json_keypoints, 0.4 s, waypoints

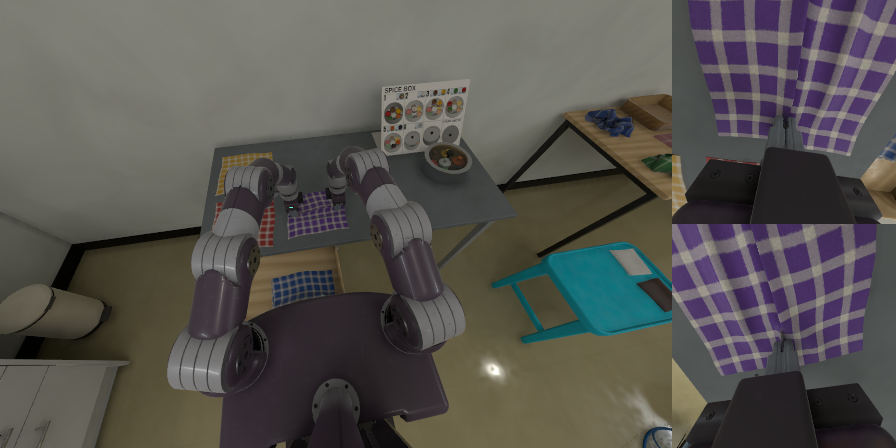R 568 -115 814, 1 0 -100, 100 0 1, 2. L 568 65 814, 1 0 -100, -100 0 -1, 5. Base. Head -10 58. Camera 11 -13 1586, 52 -9 -85, -17 -99 0
{"right": {"points": [567.2, -115.5, 933.9, 557.1, -115.3, 813.8, 579.4, -115.3, 814.0]}, "left": {"points": [566.0, 64.9, 933.6, 554.9, 65.2, 813.5, 580.1, 65.2, 813.8]}, "base": [0.0, 0.0, 0.000], "head": [-0.173, 1.012]}

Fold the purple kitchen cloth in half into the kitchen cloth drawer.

{"right": {"points": [561.5, -116.3, 963.7, 552.4, -116.1, 843.6, 572.4, -116.1, 843.8]}, "left": {"points": [565.1, 66.2, 961.5, 555.2, 66.7, 841.5, 575.2, 66.8, 841.6]}, "base": [0.0, 0.1, 0.000]}
